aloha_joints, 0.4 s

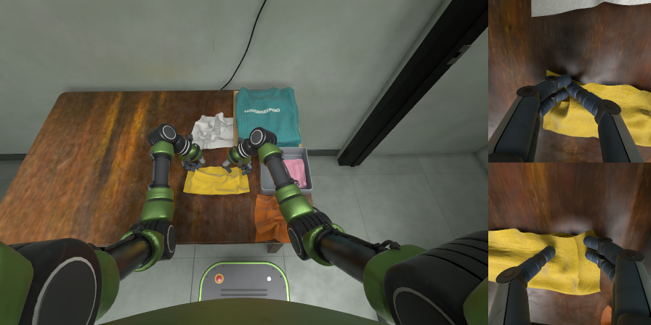R joints -18 17 74 46 -80 101, 541 32 21, -1 12 -99, 6 -99 -12, 41, tips 0 -29 146, 12 28 146, -12 30 147. L joints 7 14 80 40 -95 87, 559 208 20, 3 1 -100, 2 -100 -1, 0, tips 0 5 146, 12 -6 147, -12 -8 147. Torso joints 621. Base. Head 0 60. Camera 100 0 859, 50 0 -87, 0 -100 0
[0.117, 0.248, 1.395, 0.691, -1.666, 1.525, 0.00, 0.000, 0.005, 0.146, 0.012, -0.006, 0.147, -0.012, -0.008, 0.147, -0.322, 0.303, 1.288, 0.801, -1.399, 1.764, 0.33, 0.000, -0.029, 0.146, 0.012, 0.028, 0.146, -0.012, 0.030, 0.147, 0.621, 0.000, 0.000, 0.000, -0.001, 1.049]

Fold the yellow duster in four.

[0.132, 0.249, 1.391, 0.691, -1.673, 1.511, 0.34, 0.000, 0.032, 0.145, 0.012, -0.029, 0.146, -0.012, -0.028, 0.146, -0.321, 0.301, 1.286, 0.804, -1.396, 1.759, 0.32, 0.000, -0.030, 0.145, 0.012, 0.028, 0.146, -0.012, 0.028, 0.147, 0.620, 0.000, 0.000, 0.000, 0.002, 1.049]
